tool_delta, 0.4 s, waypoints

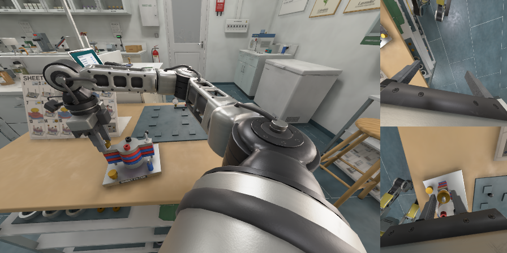R -277 284 299, 0 100 0, -21 0 98, 37. L -429 44 -113, 0 100 0, -47 0 -88, 110. Base. Head -62 36. Camera 1215, 0 59 81, 100 0 0

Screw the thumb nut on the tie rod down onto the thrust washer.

R500500500500500399500 L500500500 B500500500
